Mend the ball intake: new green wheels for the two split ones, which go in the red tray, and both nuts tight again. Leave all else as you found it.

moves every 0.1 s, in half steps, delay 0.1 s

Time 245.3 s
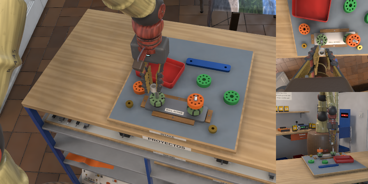C551 R492680400500600500594500467020e458537333

R488584459
R494584476500500500500
R497572487
R498554494
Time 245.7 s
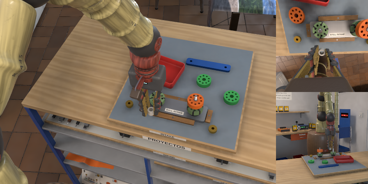C551 R490696391500600499594500467020e461543337

R499538496502500499518
R500520497
R500506497
hold
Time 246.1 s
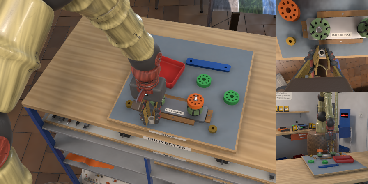C551 R489706390500600500594500467020e463547342

hold
hold
hold
hold
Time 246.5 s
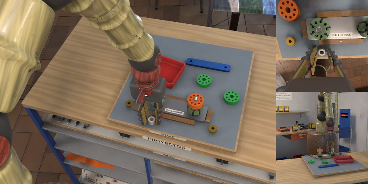C551 R489706390500600500594500467037e463548342

hold
R500476497
R500452500501500502527
R505432514
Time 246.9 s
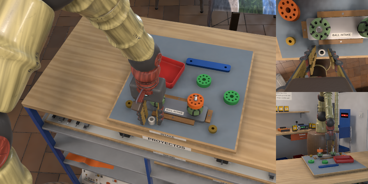C551 R489705390500600500594500467038e463547341

R509430528
R519446554
R522470569
R522498564
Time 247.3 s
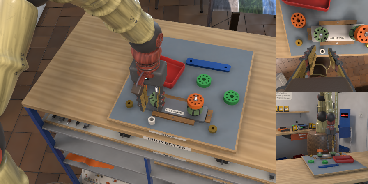C551 R491692396500600501594500467041e460542337

R518512549
R508526524
R502530506
R499526496
